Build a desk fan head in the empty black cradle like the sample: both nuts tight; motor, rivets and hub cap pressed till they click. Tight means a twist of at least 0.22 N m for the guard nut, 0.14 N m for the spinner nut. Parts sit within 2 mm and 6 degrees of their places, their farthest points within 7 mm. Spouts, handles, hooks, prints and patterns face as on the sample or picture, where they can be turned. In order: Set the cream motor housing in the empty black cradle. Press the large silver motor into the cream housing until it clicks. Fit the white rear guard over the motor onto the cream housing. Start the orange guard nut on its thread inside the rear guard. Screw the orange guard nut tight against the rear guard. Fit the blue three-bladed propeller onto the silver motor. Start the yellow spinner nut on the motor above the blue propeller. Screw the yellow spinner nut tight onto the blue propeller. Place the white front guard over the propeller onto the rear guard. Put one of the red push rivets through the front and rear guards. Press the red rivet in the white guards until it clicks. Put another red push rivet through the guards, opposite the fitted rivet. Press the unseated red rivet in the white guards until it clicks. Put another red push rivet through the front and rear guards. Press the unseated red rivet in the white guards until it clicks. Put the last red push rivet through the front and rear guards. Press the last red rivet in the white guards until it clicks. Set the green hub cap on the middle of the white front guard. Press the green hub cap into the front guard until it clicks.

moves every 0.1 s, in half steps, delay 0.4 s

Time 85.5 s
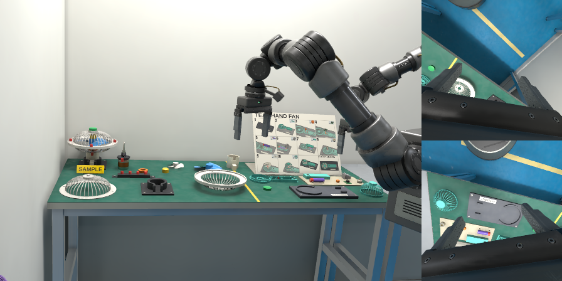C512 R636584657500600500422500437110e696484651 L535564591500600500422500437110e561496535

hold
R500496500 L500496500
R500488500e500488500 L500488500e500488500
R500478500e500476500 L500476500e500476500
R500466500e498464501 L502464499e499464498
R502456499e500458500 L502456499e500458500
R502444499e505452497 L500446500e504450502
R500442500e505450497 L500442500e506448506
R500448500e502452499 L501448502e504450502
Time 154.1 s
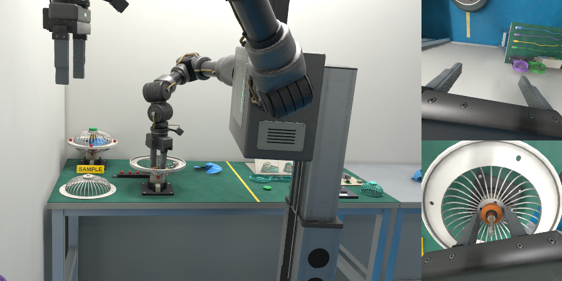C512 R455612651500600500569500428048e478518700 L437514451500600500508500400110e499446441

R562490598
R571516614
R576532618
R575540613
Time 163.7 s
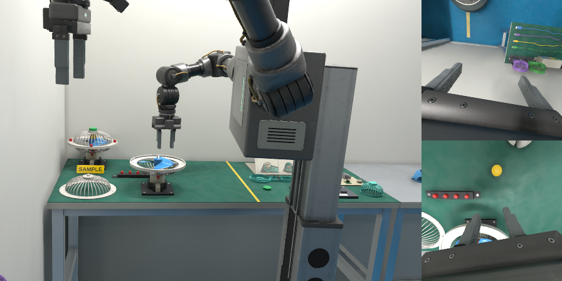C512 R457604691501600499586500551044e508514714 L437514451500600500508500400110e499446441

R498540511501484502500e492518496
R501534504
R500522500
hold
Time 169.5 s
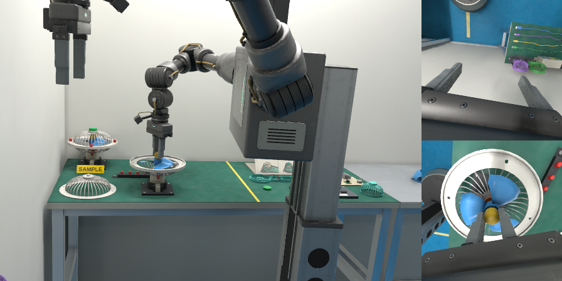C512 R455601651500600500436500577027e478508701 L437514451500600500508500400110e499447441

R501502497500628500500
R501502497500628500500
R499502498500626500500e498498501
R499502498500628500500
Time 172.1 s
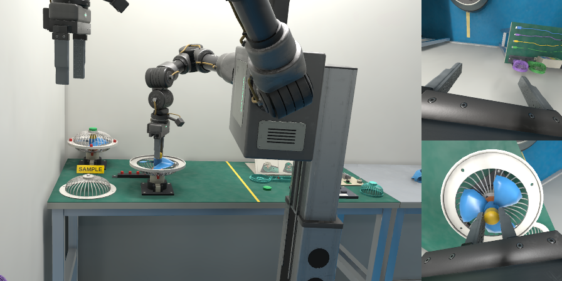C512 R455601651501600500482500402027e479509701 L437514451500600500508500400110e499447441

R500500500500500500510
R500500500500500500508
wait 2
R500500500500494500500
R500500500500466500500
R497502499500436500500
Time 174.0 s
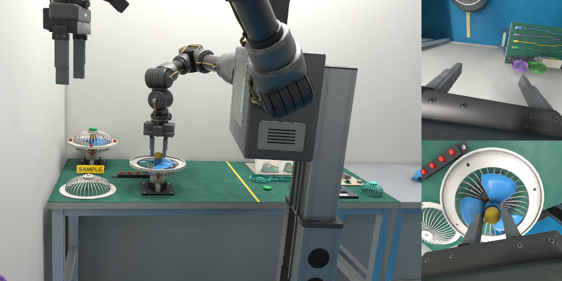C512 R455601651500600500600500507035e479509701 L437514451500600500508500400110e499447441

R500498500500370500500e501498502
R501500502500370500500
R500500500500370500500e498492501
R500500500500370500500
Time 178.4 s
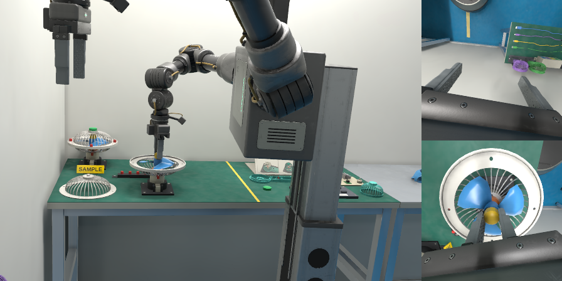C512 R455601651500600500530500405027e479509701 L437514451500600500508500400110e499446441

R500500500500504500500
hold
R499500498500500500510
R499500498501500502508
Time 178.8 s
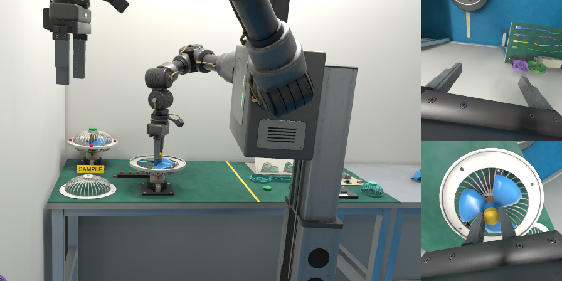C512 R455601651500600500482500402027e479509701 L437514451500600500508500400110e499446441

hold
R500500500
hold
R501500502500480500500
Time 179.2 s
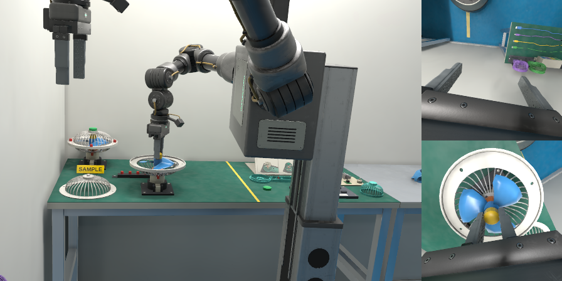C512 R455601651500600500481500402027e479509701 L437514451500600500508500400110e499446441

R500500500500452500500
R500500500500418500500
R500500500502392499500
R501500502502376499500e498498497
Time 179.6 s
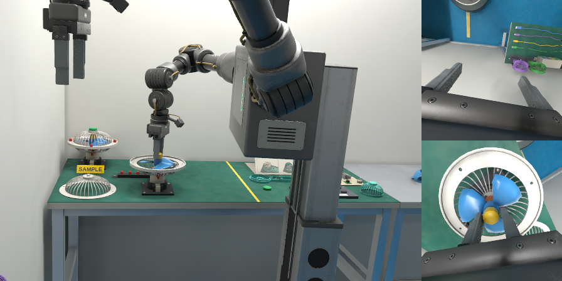C512 R455601651500600500482500402035e479509701 L437514451500600500508500400110e499446441

R500500500500370500500
R500498500500370500500
R502498499500372500500e498492501
R502500499500372500500
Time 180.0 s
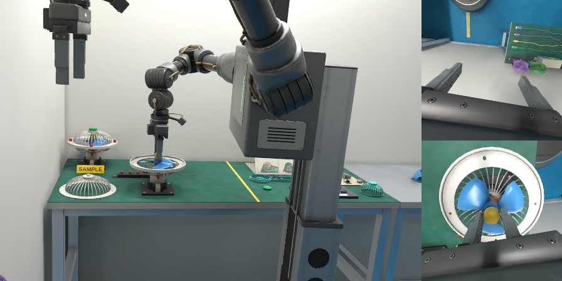C512 R455601651500600500529500404035e479510701 L437514451500600500508500400110e499446441

R500500500500370500500
R500502500500370500500
R500500500500368500500
R501500502500368500500e500494500
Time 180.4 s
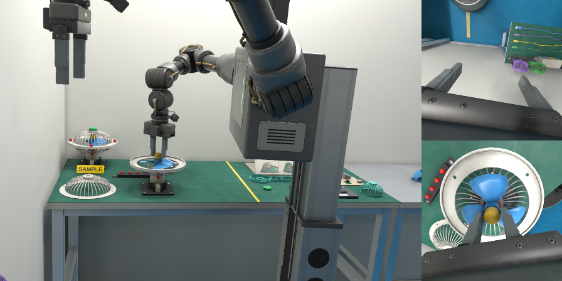C512 R455601651500600500596500472035e479509701 L437513451500600500508500400110e499447441

R501500502500370500500
R500498500500370500500
R501500497500370500500
R500500500500370500500e499498498
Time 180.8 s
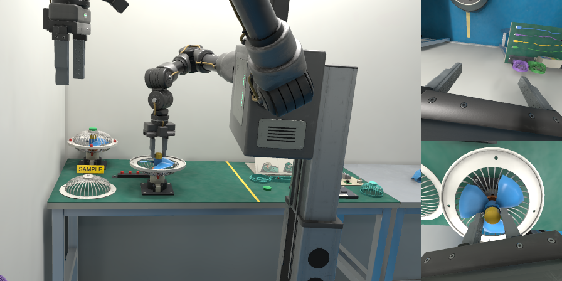C512 R455602651500600500582500557035e479509701 L437514451500600500508500400110e499446440

R500500500500370500500
R500498500500370500500
R500498500500370500500e499500498
R500500500500370500500
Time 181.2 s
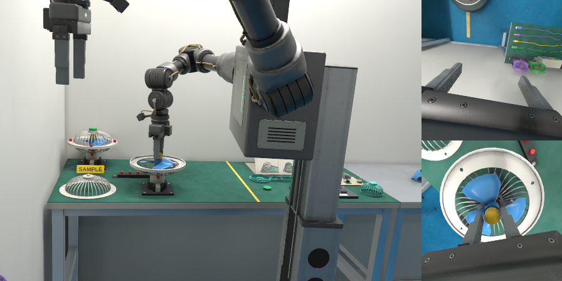C512 R455601651501600500508500600035e479509701 L437514451500600500508500400110e499446441

R500500500498370501500e503496501
R500500500500370500500
R500500500500370500500
R500500500500370500500
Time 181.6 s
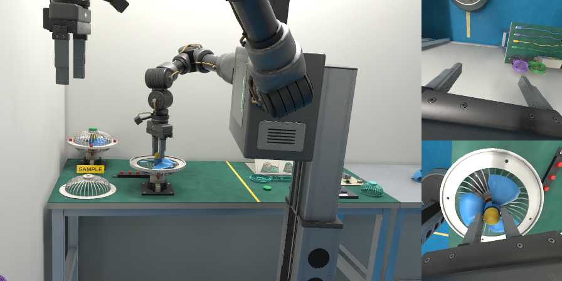C512 R455601651500600501428500570035e478509701 L437514451500600500508500400110e499447441

R500500500500370500500e500496500
R500500500500382500500
R500500500500402500465
R500500500500452500500
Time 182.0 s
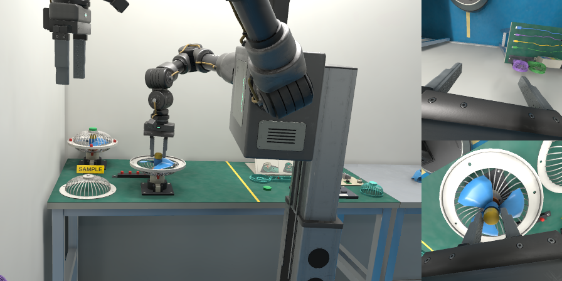C512 R455601651500600500401500488035e478508701 L437514451500600500508500400110e499447441

R500500500500516500500
R500500500500574500500
R500500500500608500500e498498497
R500500500500624500500
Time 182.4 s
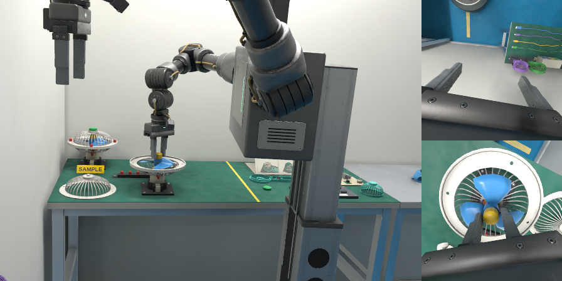C512 R455601651500600500431500428035e478508701 L437514451500600500508500400110e499446441

R500500500500630500500
R500500500500632500500e499500498
R500500500500630500500
R501500497498630501500
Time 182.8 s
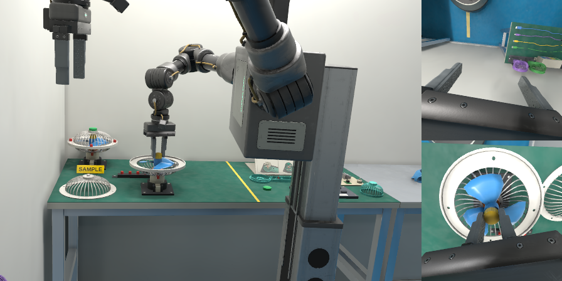C512 R455601651500600500406500465026e479509701 L437514451500600500508500400110e499447441

R499500498498630501500e501496502
R499500498498630501500
R499500498498630501500
R499500498500632500500
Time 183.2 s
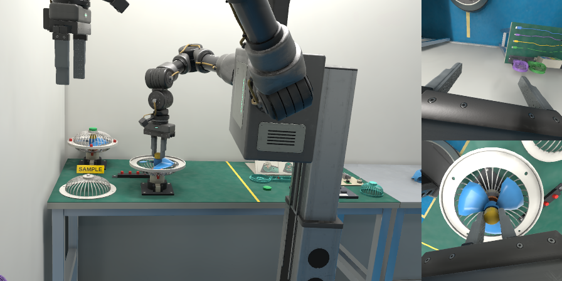C512 R455602652500600501414500551026e478509701 L437514451500600500508500400110e499447442

R499500498498630501500
R499500498498630501500e503500501
R499500498498632501500
R499500498498632501500
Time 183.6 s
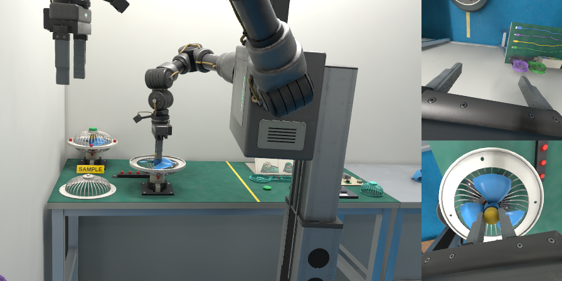C512 R455602651500600501486499599026e478508701 L437514451500600500508500400110e499446441

R499500498498630501500e504498502
R499500498499630503500
R499500498499630503500
R499500498501630502500
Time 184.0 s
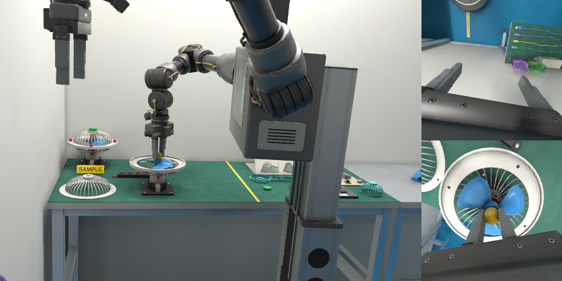C512 R455602651501600501568499573026e478509701 L437514451500600500508500400110e499447441

R497500499500630500500e502498503
R497500499500630500500
R500500500501630502500
R500500500501632502500
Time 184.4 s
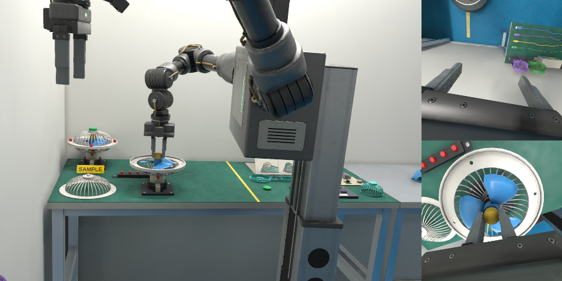C512 R455602651501600500600499494026e478509701 L437514451500600500508500400110e499446441

R500500500501632502500e501496502
R500500500500618500500
R500500500501598502500
R500500500500566500500
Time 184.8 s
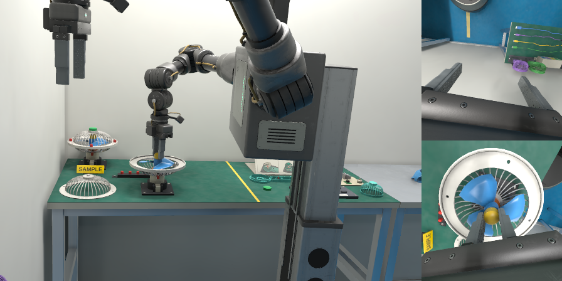C512 R455602651501600500567499426026e478509701 L437514451500600500508500400110e499447441

R500500500500532500500
hold
hold
R500500500500500500510
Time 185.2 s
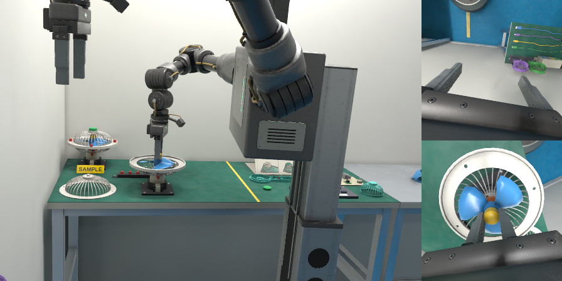C512 R455602651500600500487500401026e479509701 L437514451500600500508500400110e499447441

R500500500500500500509
hold
hold
hold
R500500500502480499500
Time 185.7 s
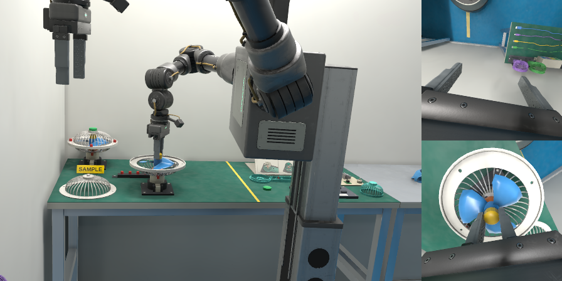C512 R455602651500600499479500402026e479510701 L437514451500600500508500400110e499447441

R500500500500452500500
R500498500500418500500
R500498500500392500500e498496497
R502500499501376502500
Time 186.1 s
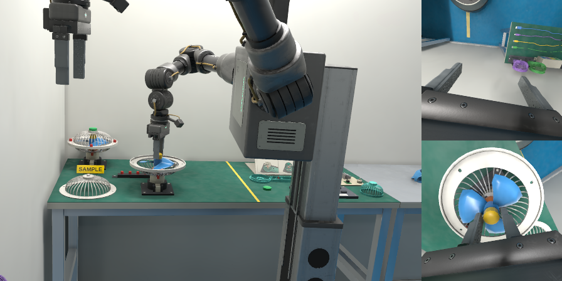C512 R455602651500600500480500402035e479510701 L437514451500600500508500400110e499447441

R502500499500370500500
R500500500500368500500e499498498
R500500500500368500500
R500500500500368500500
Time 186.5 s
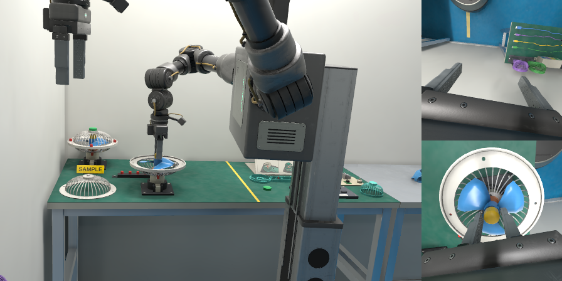C512 R455602651500600500538500407035e479510701 L437514451500600500508500400110e499447441

R500500500500370500500e498498497
R500500500500370500500
R500498500500370500500
R500500500500370500500e498494501
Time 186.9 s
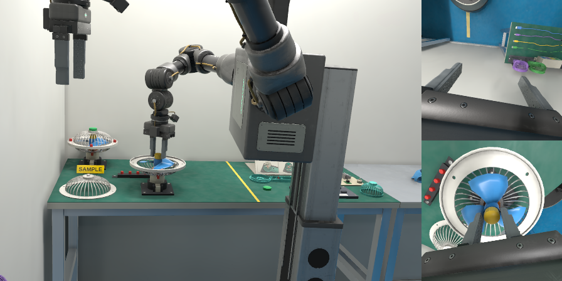C512 R455602651500600500592500461035e479509701 L437514451500600500508500400110e499447442

R500500500500368500500
R500500500500368500500
R502502499500370500500
R500498500498370501500
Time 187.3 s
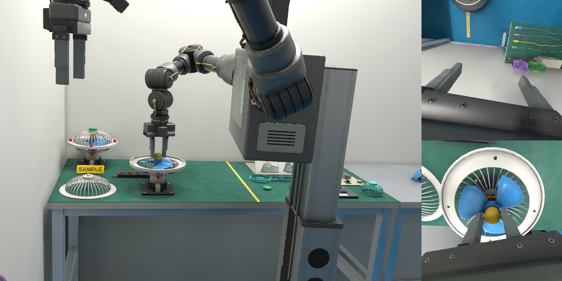C512 R455602651500600500583500556035e479509701 L437514451500600500508500400110e499447442

R500500500500370500500e501498502
R501500502500370500500
R500500500500370500500e498496497
R500498500500370500500
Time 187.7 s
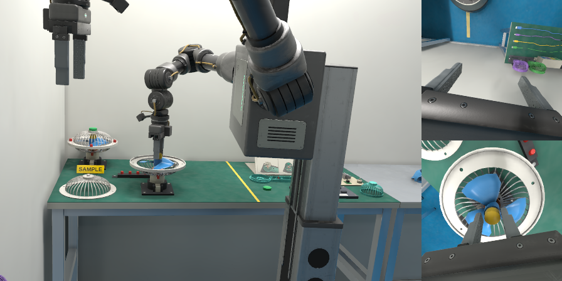C512 R455602651500600500519500598035e478509701 L437514451500600500508500400110e499446440

R500500500500370500500
R500500500500370500500e499498498
R500500500500370500500
R500498500500368500500
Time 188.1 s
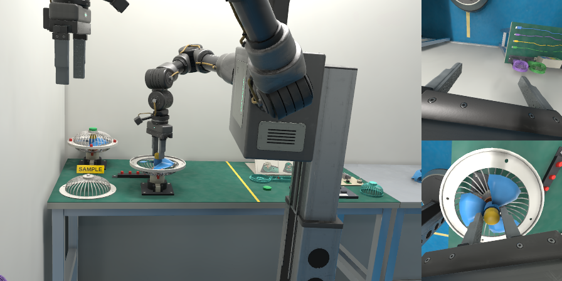C512 R455602651500600500428500569035e479509701 L437514451500600500508500400110e499447441

R500500500500370500500e500498500
R500500500500382500500
R500500500500402500465
R500500500500452500500
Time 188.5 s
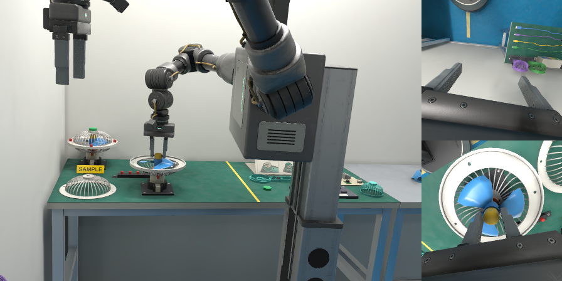C512 R455602651500600500401500488035e478509701 L437514451500600500508500400110e499447441

R500500500500516500500
R500500500500574500500e499498498
R500500500500608500500
R499500498500626500500
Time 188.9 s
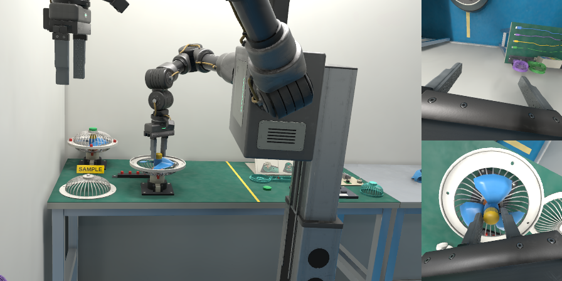C512 R455602651500600500435500424028e478509701 L437514451500600500508500400110e499447441

R499500498500630500500e497496499
R500500500500630500500
R500500500498630501500
R500500500498630501500
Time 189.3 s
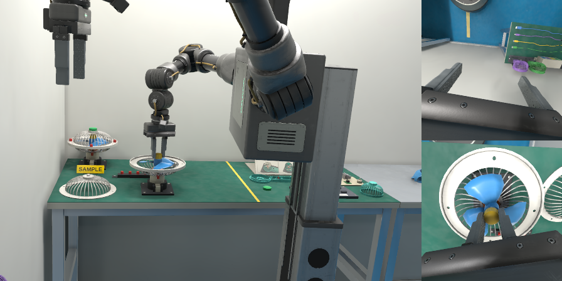C512 R455602651500600500406500465026e479509701 L437514451500600500508500400110e499447441

R499500498500632500500e499500498
R499500498500632500500
R499500498500630500500
R499500498498630501500e503500501
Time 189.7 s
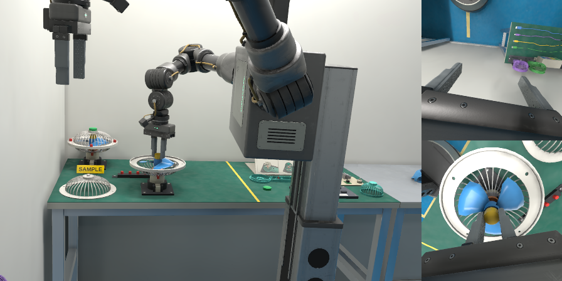C512 R455602651500600500409500540026e478509701 L437514451500600500508500400110e499447441

R500500500500632500500
R500500500501630502500
R499500498501630502500e498498501
R499500498500630500500
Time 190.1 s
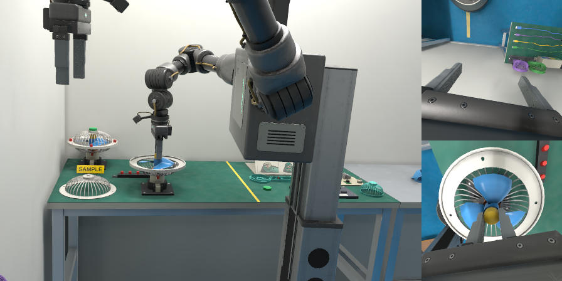C512 R455602651501600500474500596026e478509701 L437514451500600500508500400110e499447442

R499500498500632500500
R500500500500630500500
R500500500500630500500e502502499
R500500500500630500500
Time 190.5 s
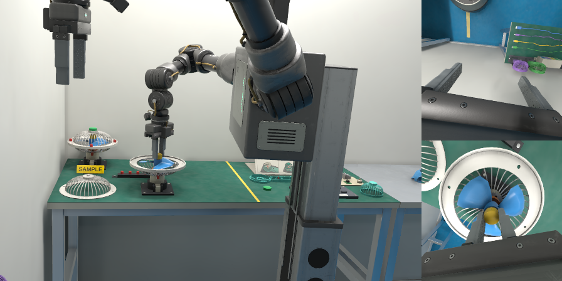C512 R455602651500600500558500581026e478509701 L437514451500600500508500400110e499447441

R500500500501632502500
R500500500500632500500e501496502
R500500500500630500500
R499500498500630500500
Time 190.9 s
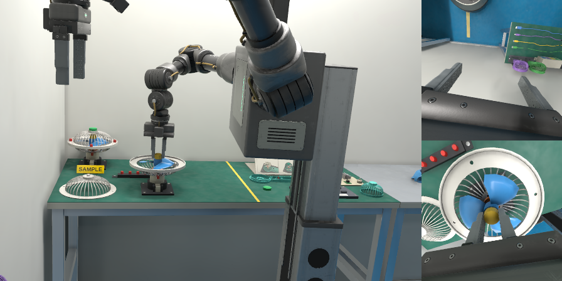C512 R455602651501600500600499495026e479509701 L437514451500600500508500400110e499446441

R499500498500630500500
R499500498500618500500e499500498
R500500500500598500500
R500500500500566500500
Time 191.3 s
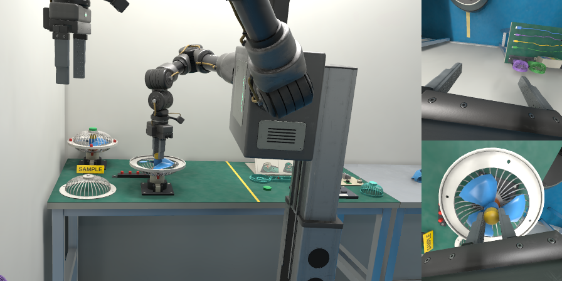C512 R455602651500600500559500419026e479509701 L437514451500600500508500400110e499446441

R500500500500534500500
hold
hold
R500500500500500500510
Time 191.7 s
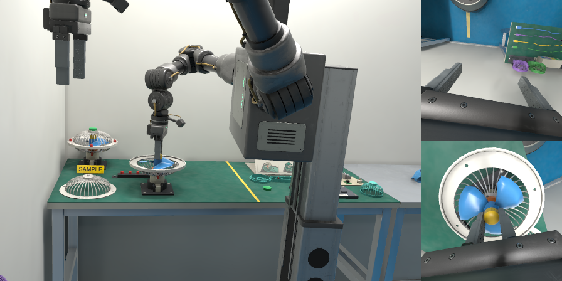C512 R455602651500600500488500401026e478510701 L437514451500600500508500400110e499447441

R500500500500500500509
hold
hold
hold
R502500499500482500500
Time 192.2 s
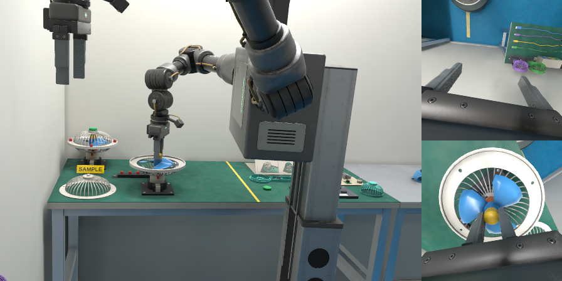C512 R455602651500600500480500402026e479510701 L437514451500600500508500400110e499447441

R502500499500454500500
R500500500500422500500e498498497
R500498500500396500500
R500498500500382500500
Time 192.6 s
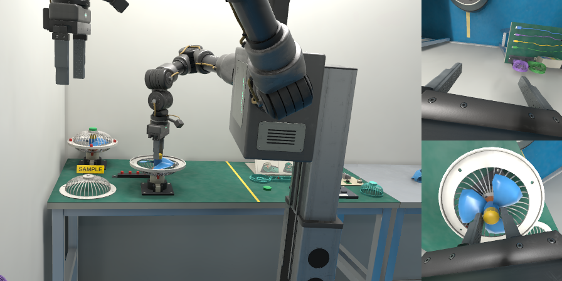C512 R455602651500600500480500402035e479510701 L437514451500600500508500400110e499447441

R500500500500378500500e498494501
R500500500500376500500 Le501494494
R500500500500376500500
R500502500500376500500
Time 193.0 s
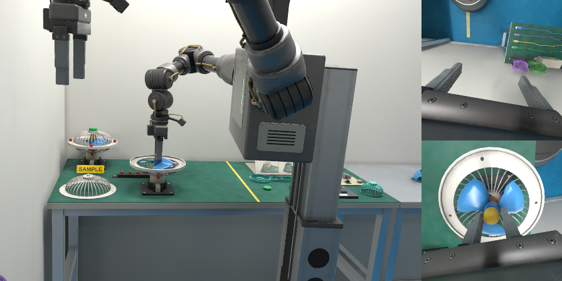C512 R455602651500600500526500403035e479510701 L437514451500600500508500400110e499447442

R498498501500378500500e500496500
R500500500500376500500
R500500500500378500500
R502500499500376500500e499500498
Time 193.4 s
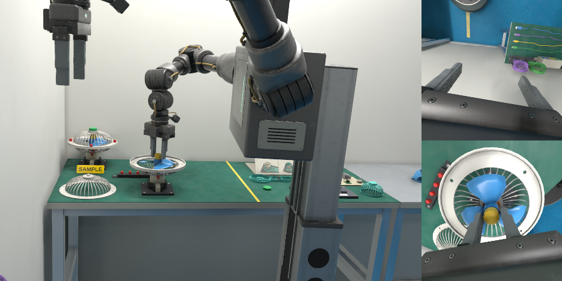C512 R455602651500600500593500464035e478510701 L437514451500600500508500400110e499446441

R500500500500378500500
R500498500500376500500
R500500500500376500500e499498498
R500500500500376500500
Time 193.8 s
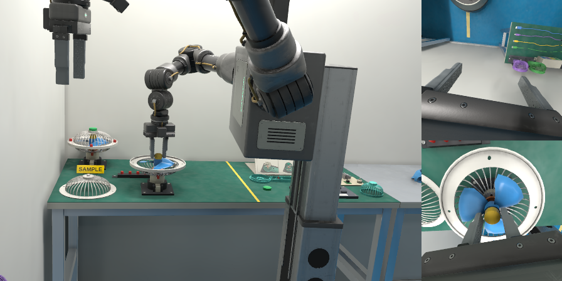C512 R455602651500600500589500546035e478510701 L437514451500600500508500400110e499446441

R500500500500376500500
R500498500500388500500e501496502
R503500501500408500465
R500500500500456500500
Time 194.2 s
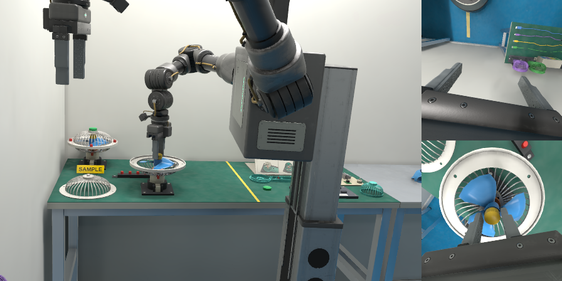C512 R455602651500600500525500597035e478509701 L437514451500600500508500400110e499447441

R500500500500516500500
R500500500500570500500
R500500500500604500500e501500502
R500500500500620500500
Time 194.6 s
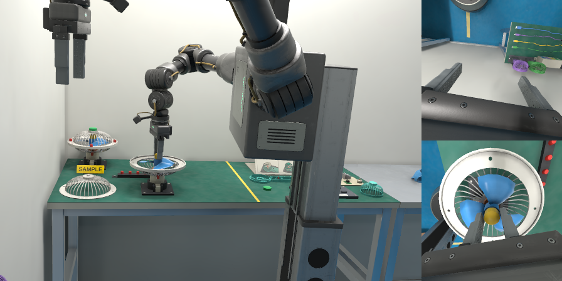C512 R455602651500600501461500592032e478509701 L437514451500600500508500400110e499446441

R499500498500626500500e499498498
R499500498500626500500
R499500498500626500500
R499500498500626500500e499496503
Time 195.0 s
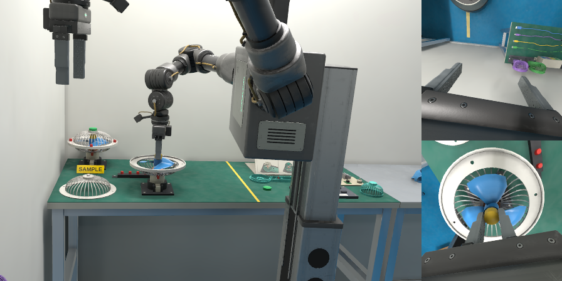C512 R455602651500600500504500600026e478509701 L437514451500600500508500400110e499446441

R500500500498626501500
R499500498500610500500
R499500498500584500500
R499500498500560500500
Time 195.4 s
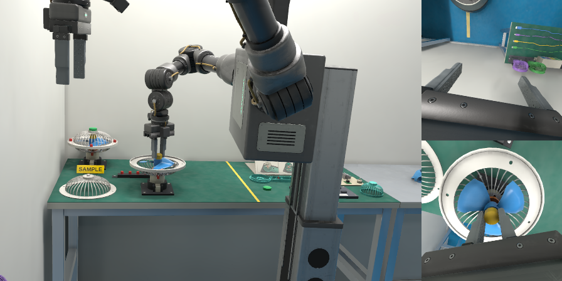C512 R455602651501600500578499562026e478510701 L437514451500600500508500400110e499447442

R499500498498546501500
R499500498499538503500
R499500498501536502500
R499500498500534500500e499496498
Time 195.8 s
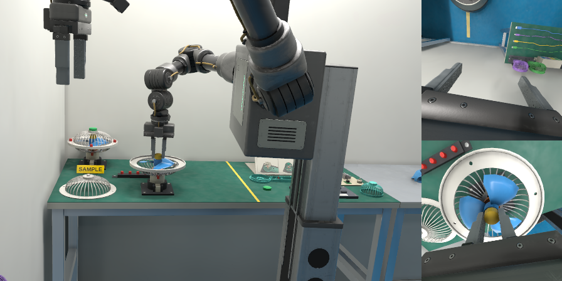C512 R455602651501600500600499499026e478509701 L437514451500600500508500400110e499446441

R499500498500534500500
R499500498498534501500
R499500498498536501500
R499500498498536501500
